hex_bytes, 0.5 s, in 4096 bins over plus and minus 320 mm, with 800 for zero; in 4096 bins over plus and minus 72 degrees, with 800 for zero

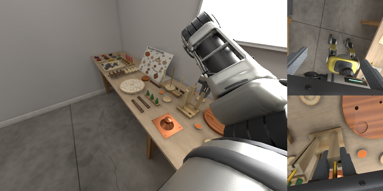R 381 388 472, 0 100 1, 56 1 -83, 22. L -277 -36 46, 0 100 0, 82 0 57, 110. Base. Head -35 40. Camera 1371, 0 64 77, 100 0 0

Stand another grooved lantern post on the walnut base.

8028006EF800800800E55800800800800800800000800800800800800
